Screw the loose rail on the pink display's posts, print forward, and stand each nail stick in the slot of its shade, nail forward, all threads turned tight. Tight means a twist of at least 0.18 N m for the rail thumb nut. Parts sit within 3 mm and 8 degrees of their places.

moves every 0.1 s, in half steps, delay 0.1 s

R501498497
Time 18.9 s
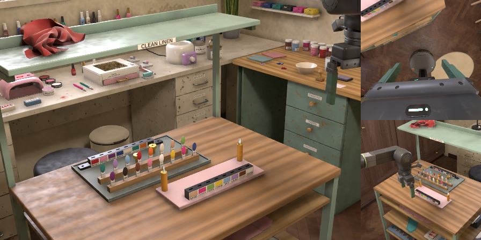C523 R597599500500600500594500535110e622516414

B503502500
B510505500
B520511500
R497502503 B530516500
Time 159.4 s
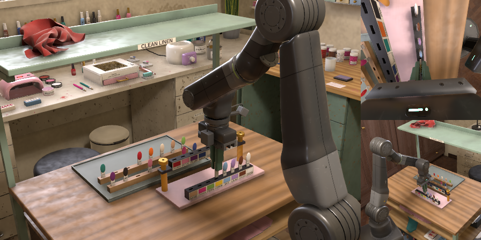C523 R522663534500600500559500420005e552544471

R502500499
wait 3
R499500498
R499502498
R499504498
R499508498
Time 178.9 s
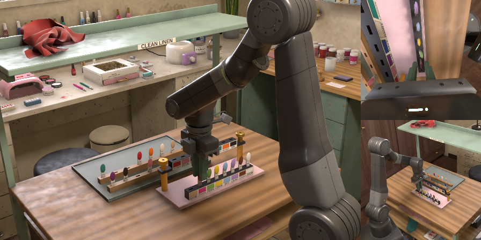C523 R510663526500600500559500419019e548544468

R496454512
R492464526
R483476550
R474484572500498500500
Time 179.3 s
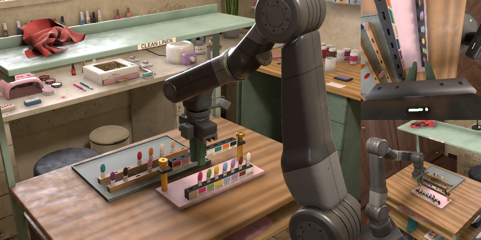C523 R508654530500600500559500419019e551543466

R469494590
R465500598
R465506603
R465510603
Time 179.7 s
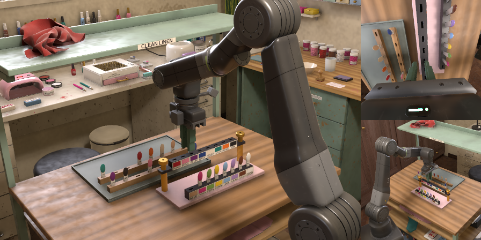C523 R501653550500600500560500420019e543548478

R465512603
R464514601
R467516591
R474518578
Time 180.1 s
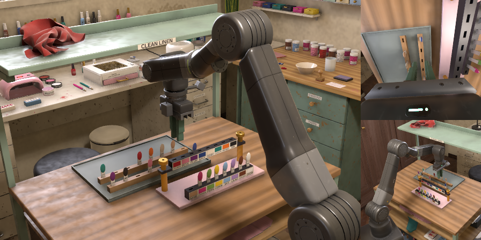C523 R492657575500600499560499420019e531562499

R481516557503498501500
R488516534
R496514514
R501512502500500500500
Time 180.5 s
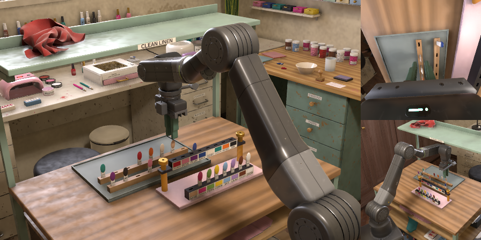C523 R489660584500600500560500420019e528568505

R502506499
hold
R502500499
hold
hold
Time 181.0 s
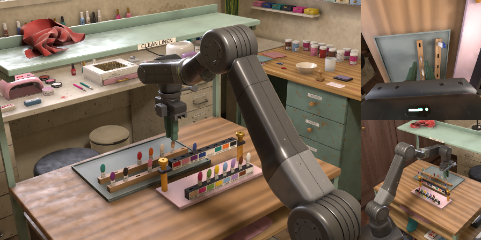C523 R489662584500600500560500420019e527569506

hold
R501512497
R503524497
R503534497
R502536499
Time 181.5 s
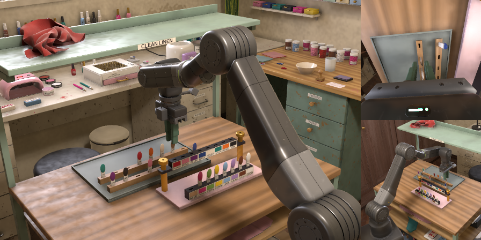C523 R489667584500600500560500420019e526571507

R502530499
R501520497
R501510497
hold
